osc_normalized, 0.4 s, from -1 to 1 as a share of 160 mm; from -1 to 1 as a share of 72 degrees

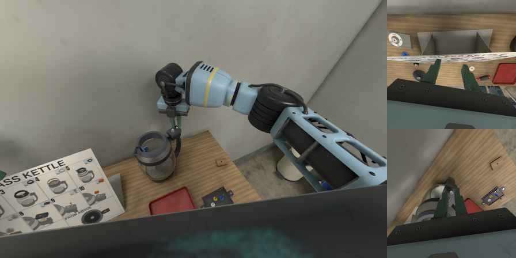R 513 13 243, 0 -1 -100, -30 -96 0, 15. L 312 514 301, -1 0 -100, 9 -100 0, 48. Base. Camera 95 -10 641, 69 -8 -72, -12 -99 0

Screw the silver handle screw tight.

[0.004, 0.002, -0.065, 0.000, 0.000, 0.000, 1.00, 0.000, 0.000, 0.000, 0.000, 0.000, 0.000, 0.13, 0.000, 0.000, 0.000]
